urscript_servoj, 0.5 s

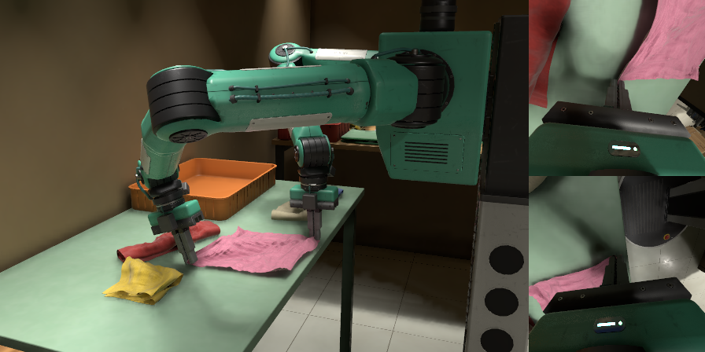R joints 94 2 -124 123 -104 57 33, 306 30 20, -5 1 -100, -100 0 5, 2. L joints 91 43 -119 95 103 -75 -44, 524 270 22, -33 0 -94, -94 1 33, 2. Torso joints 641. Base. Camera -22 1191 489, 36 -90 -26, -93 -37 -1
servoj([1.6486, 0.0379, -2.1622, 2.1413, -1.8123, 1.0028, 0.5702]) # right
rq_move(250) # right
servoj([1.5896, 0.7578, -2.0777, 1.6619, 1.8063, -1.3003, -0.7684]) # left
rq_move(251) # left
set_torso([0.641])
set_base([0.000, 0.000, 0.0000])

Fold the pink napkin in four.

servoj([1.6486, 0.0382, -2.1619, 2.1417, -1.8064, 1.0047, 0.5658]) # right
rq_move(247) # right
servoj([1.5903, 0.7578, -2.0782, 1.6609, 1.8043, -1.3006, -0.7677]) # left
rq_move(247) # left
set_base([0.000, 0.000, 0.0004])
